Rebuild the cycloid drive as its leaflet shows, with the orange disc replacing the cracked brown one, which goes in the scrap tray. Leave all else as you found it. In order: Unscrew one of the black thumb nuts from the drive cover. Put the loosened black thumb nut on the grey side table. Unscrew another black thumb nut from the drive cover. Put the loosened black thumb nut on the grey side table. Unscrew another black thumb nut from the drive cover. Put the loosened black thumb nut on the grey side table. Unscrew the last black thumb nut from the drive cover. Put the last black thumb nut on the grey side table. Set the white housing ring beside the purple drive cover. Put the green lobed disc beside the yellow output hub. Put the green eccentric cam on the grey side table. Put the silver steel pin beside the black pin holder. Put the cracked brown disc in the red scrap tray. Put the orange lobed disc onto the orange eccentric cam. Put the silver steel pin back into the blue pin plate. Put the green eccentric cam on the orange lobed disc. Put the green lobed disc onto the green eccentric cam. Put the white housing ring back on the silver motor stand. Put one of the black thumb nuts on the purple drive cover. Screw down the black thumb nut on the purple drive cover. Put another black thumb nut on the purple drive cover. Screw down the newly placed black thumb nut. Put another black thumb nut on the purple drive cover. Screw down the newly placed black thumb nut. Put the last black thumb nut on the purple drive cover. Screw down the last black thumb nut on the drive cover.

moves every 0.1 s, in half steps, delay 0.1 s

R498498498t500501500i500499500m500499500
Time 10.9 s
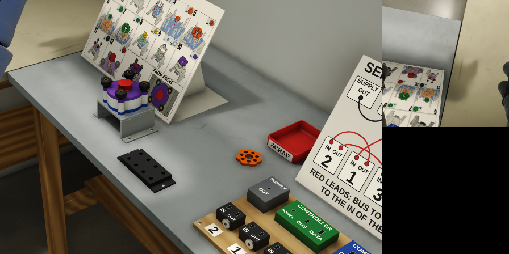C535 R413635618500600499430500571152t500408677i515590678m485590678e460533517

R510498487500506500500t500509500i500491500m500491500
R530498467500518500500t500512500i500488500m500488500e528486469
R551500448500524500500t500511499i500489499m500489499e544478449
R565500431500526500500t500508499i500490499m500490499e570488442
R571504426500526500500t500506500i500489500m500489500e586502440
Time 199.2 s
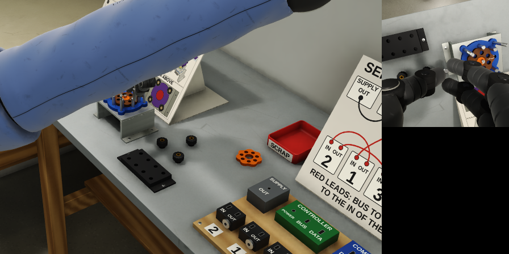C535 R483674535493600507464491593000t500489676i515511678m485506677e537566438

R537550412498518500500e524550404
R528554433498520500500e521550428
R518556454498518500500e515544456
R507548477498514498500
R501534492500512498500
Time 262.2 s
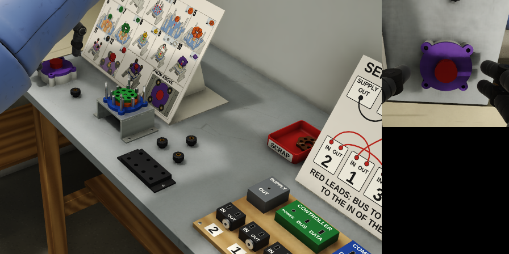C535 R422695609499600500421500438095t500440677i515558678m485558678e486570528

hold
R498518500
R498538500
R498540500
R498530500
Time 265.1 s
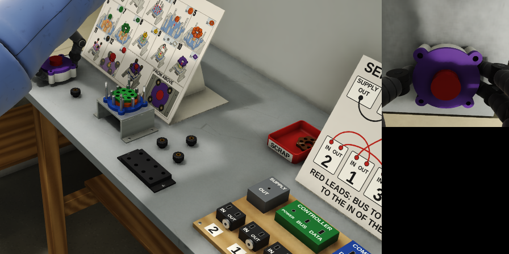C535 R422702609499600500421500438074t500451676i515548678m485548678e487574530

R523446475
R540440456
R556436440
R567442430e554458422
R571448426
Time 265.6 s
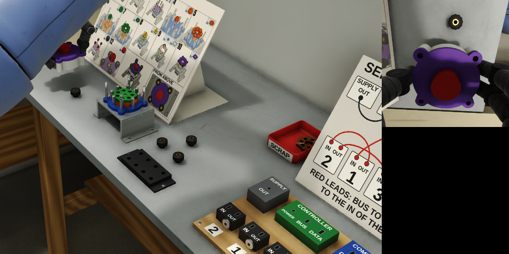C535 R431688600500600501421500438074t500451676i515548678m485548678e496564518

R572456424
R574462422
R574466420e551478410
R574470420e548480407
R574476420e546488407
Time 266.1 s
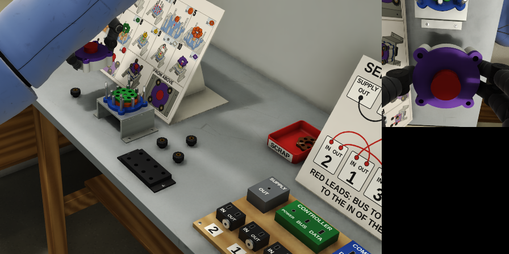C535 R452677579499600501421500438074t500451676i515548678m485548678e512556492

R574484422
R564490435
R549500447
R530512467
R514518484
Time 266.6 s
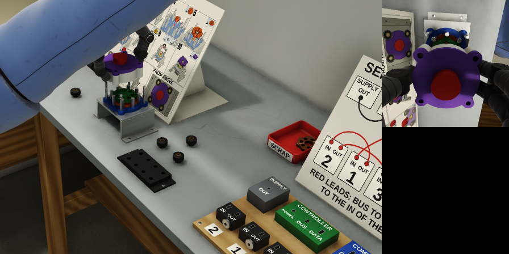C535 R471674560499600501421500438074t500451676i515548678m485548678e524555469

R502512496498500498500
R498502500
hold
hold
R496500500
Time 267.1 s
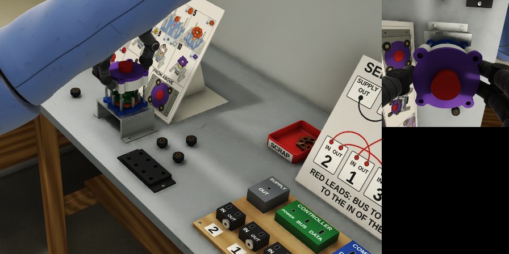C535 R473677558500600500421500438074t500451676i515548678m485548678e525557468

R494502499e500500502
R494504499
R496502500
R498504500
R498504500
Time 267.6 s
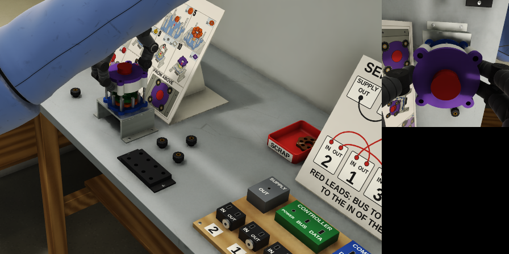C535 R473678558500600500421500438074t500451676i515548678m485548678e525557468

hold
hold
hold
R498504500
R498510500
R498514500
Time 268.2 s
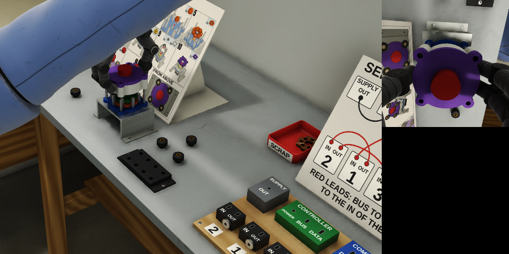C535 R473680558500600500421500438074t500451676i515548678m485548678e525558469

R496514500
R496514500
R496512500
R496512500
R498510500
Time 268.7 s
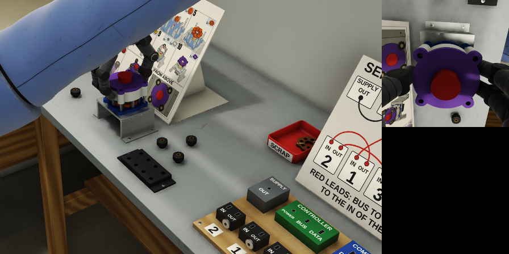C535 R473684558500600500421500438074t500451676i515548678m485548678e526560470

R498508500
R496504500
R496504500
R496504500
R498504500
